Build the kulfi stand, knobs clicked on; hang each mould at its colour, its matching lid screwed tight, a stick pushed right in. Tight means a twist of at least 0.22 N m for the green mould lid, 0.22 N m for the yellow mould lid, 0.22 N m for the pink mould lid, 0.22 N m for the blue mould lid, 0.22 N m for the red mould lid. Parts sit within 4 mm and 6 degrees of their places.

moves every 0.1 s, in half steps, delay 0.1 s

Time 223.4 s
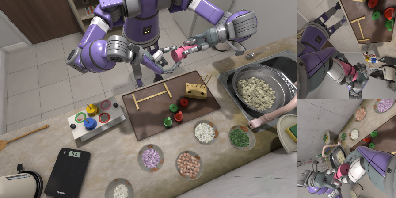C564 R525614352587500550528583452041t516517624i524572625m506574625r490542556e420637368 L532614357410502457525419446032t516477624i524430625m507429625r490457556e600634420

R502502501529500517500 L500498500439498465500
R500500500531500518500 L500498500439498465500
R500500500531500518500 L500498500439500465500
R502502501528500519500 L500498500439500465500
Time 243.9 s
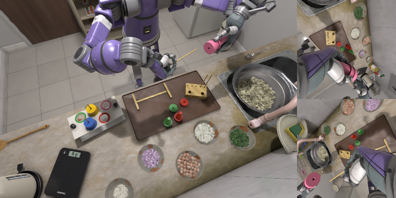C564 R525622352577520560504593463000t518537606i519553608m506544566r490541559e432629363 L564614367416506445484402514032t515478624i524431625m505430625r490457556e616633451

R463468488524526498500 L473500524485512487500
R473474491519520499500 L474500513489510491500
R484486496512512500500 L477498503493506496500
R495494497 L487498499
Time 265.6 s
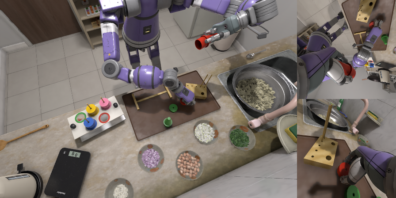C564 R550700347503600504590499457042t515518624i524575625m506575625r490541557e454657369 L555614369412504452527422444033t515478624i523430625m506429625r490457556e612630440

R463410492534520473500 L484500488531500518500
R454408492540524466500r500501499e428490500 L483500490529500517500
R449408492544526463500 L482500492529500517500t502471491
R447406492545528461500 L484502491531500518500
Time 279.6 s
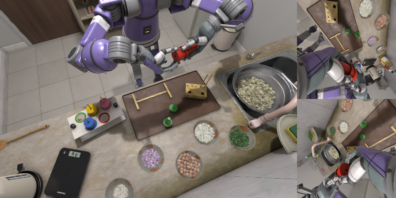C564 R525614352587500550517594471041t516517624i524573625m505574625r490541558e424632366 L532614357413505451501401487032t514477624i524431625m506429625r490457556e607626429

Rt502541486i497479494m501480493r500501498
Ri497478494 L500500500
R500502500501500503500t503544484i496477493m500478492r499501499 L500500500498500499500
R502502501504500505500 L500500500488500493500
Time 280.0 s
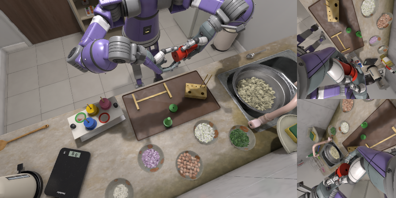C564 R525614352587499550517594471041t516517625i525573625m506574625r490542556e424632366 L532614357413505452502401486032t514477624i524431625m506429625r490457556e607626429

R502502501512500507500r500501500 L500500500476500486500
R501500503521500512500 L500498500460500477500
R501500503525500517500 L500498500450500471500e515494527
R501500503527500518500 L500498500445498466500
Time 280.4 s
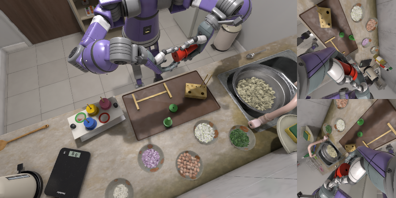C564 R525614352587500550511598482042t515517624i524573625m507574625r490543556e425631365 L532614357413505451489401509032t515477624i524431625m506429625r490457556e608627431

R501500503528500516500 L500500500444498468500
R502502501528500516500 L500502500443500467500
R502500501526500515500 L500500500446500469500
R501500503523500513500 L500500500457500475500
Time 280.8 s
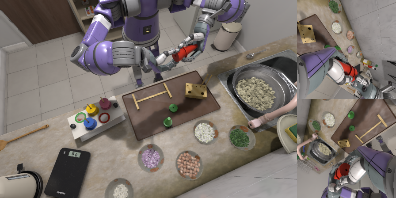C564 R525614352587500550499600502042t515517624i524573625m507574625r490543556e430628364 L532614357414505448467419548032t515477624i524431625m506430625r490457556e611627437

R499500502516500509500 L500500500469500482500
R500500500509500505500 L500498500483498490500
hold
R500500500
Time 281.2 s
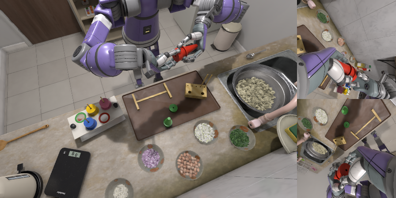C564 R525614353587500550493599512042t515517624i524573625m507574625r490543556e432627363 L532614357415504447458433562032t515477624i524431625m506429625r490457556e612630440

L501500498500500500500
Rt506544484
L500500500
Rt504534490i498483496m499483494
R499500502t501512498i499494499m499494498
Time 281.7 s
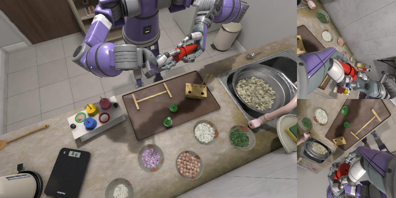C564 R525614353587500549493599512042t515516625i524573625m507574625r490543556e432627363 L532614357415504447458433562032t515477624i524431625m506430625r490457556e612630440

Rt499500500i500501500m500501500
Rt499499500i500501500
Rt499499500i500502500m501502500 L500500500502500501500
R500500500493500496500t500499500i500502500m500502500 L500500500516500509500
R500500500484500491500t500510499i499496499m499496499r500497510 L500500500531500518500
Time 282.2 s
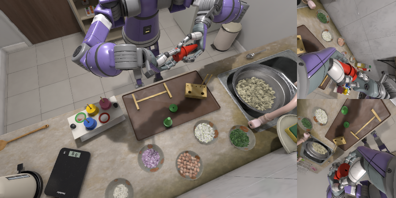C564 R525614353587500549493599512047t515513625i525575626m507576625r490543556e432627363 L532614357415504447458433562032t515477624i524431625m506429625r490457556e612630440

R498500499474500485500t502527495i498487498m499488497r500497508 L498500499552500530500
R498500499465500480500t503541487i497480495m499481494r500499503e470508508 L501500498568500539500
R498500499462500478500t503544484i497478494m499479492r500500497 L501500498575500543500
R500500500464500479500i497477493m500478492 L501500498573500542500
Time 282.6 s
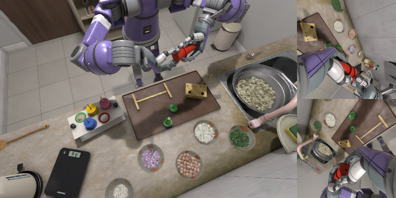C564 R525614353587500550504600494042t516517624i524574625m506575625r490541563e428628364 L532614357414505449475409533032t514477624i524431625m506429625r490457556e610627436

R500500500471500483500m500478492r500500497 L500498500559500534500
R500502500477500487500r500501497 L500500500543500525500
L500500500523500513500
R500502500496500500500
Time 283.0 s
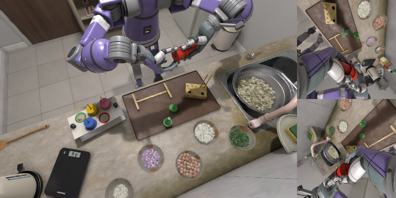C564 R525614353587500550517595472041t516518624i524573625m506574625r490541559e423631366 L532614357413505451500401489032t514477624i524431625m506429625r490457556e607626429

Rt502543484r500501498
hold
R500502500502500501500 L500498500498500499500
R500502500507500504500 L500498500488500493500
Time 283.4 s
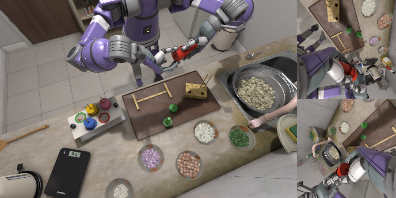C564 R525614353587500550517594470041t516518624i523573625m505574625r490542556e423632366 L532614357413505452502401486032t514477624i525431625m506429625r490457556e607626429

R502502501514500508500 L501498498476500486500t506461484i496522493
R502502501520500514500 L501498498460500477500e513494521
R502502501525500517500 L500500500450500471500
R501502503527500518500 L499498502444500468500
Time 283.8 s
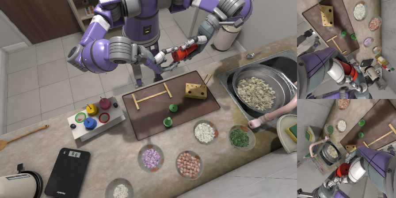C564 R525614353587500550513597479041t515517624i524573625m505574625r490542556e425630365 L532614357413505451492400503032t515477624i523430625m506429625r490457556e608626431

R501502503529500517500 L500500500444498468500
R502500501528500516500 L500498500444498468500
R502500501528500516500 L500498500446500469500
R501500503523500513500 L500500500455500474500
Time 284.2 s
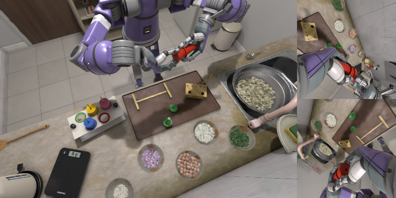C564 R525614353587500550501600499041t515517624i524573625m505574625r490542556e429628364 L532614357414505448469415542032t516477624i523430625m506430625r490457556e611627437

R499500502516500509500 L500500500467500481500
R500500500509500505500 L500500500483500490500
hold
L501500498
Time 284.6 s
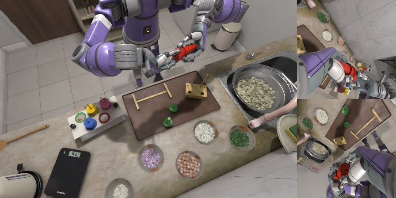C564 R525614353587500549494599512041t515518624i524573625m505575625r490542556e432627363 L532614357415504448459433562032t517477624i523430625m506430625r490457556e613630440

Lt502461484
Rt502534490i498483496m500483495
Rt500512498i499494499m500494499
R497500501t500499500i500501500m500501500
Rt500499500i500501500
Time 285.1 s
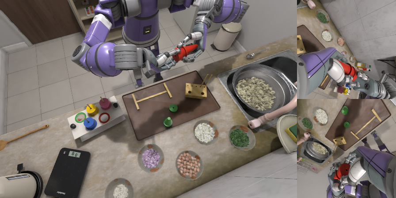C564 R525614353587500549494599512042t514517624i524574625m505575625r490542556e432627363 L532614357415504448459433562032t516477624i523430625m506430625r490457556e613630440

Rt500499500i500502500m500502500 L501500498502498501500
R500500500493500496500t500499500i500502500m500502500 L501500498516498509500
R500500500484500491500t500495500i499506500m500505500r500499502 L501500498531500518500
R500500500474500485500t500492500i499511500m500509500r500499505 L500500500552500530500
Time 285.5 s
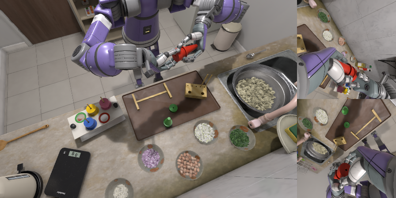C564 R525614353587500550494599510047t514514625i524576625m506578625r490542556e431627363 L532614357415504447460430559032t515477624i523431625m506430625r490457556e612629440

R498500499465500480500t500494500i500508500m501506500r500498506 L500502500568500539500
R498500499462500478500t501498500i500503500m501502500r500499506 L498500499575500543500
R500500500464500479500t501501500r500499505 L498500499575500543500e482486467
R500498500464500479500i500499500 L500500500573502542500
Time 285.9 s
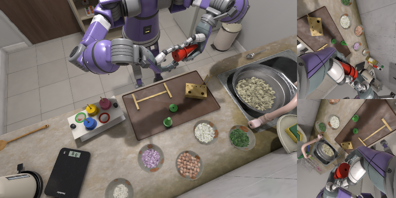C564 R525614353587500550508599486062t514508625i524585625m506585625r490540562e427630365 L532614357414505449483403519032t515477624i523431625m506430625r490457556e609626434

R500500500464500479500r500500502 L500500500575502543500
R501500498464500479500 L500500500575500543500
R501500498464500479500e471516514 L498500499573500542500t502461484
R500500500462500478500 L500502500575500543500
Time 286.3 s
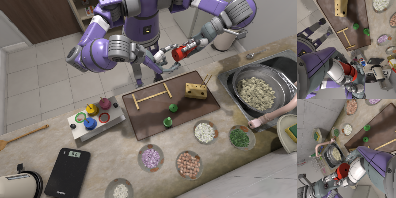C564 R525614353587500550523589460060t515509625i524585625m507584625r490540566e421634367 L532614357412505453514408464032t515477624i523431625m506430625r490457556e605626427

R500500500462500478500 L500502500575500543500
R500498500464500479500 L500500500572500544500
R500500500464500479500t500502500i500497500m500497500 L498502499574500545500
R500500500463500476500t500504500i500495500m500495500 L498502499576500544500
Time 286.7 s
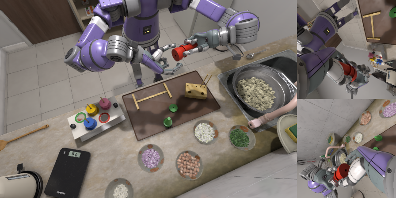C564 R525614352587501550535570437060t515509625i524585625m507584625r490540566e416638370 L532614357411502455538449423032t513477624i523431625m506429625r490457556e601631422

R500500500463500476500t500504500i500495500m500495500 L499502502575500543500
R500500500464500479500t500504500i500495500m500495500 L499502502572500544500
R500500500465500480500t500504500i500495500m500495500 L499500502570500543500
R500500500471500483500t500499500i500495500m500495500 L500500500559500534500
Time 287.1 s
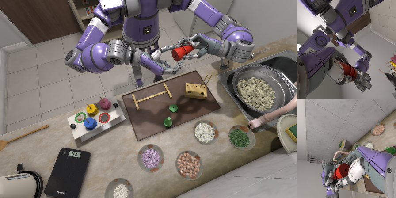C564 R525614352587500550545543421051t515513625i524579625m506578625r490540566e413644374 L532614357411499455545512411032t513477624i523431625m506429625r490457556e599640422

R500500500480500486500i500495500m500495500 L500500500543500525500e506524517
R500500500491500492500i500495500m500499500 L500500500522500515500
Rt500516498i499493499m500494498r500500499 Lt507461484
Rt502533493i499486497m499486495r500500497 L500502500500500500500
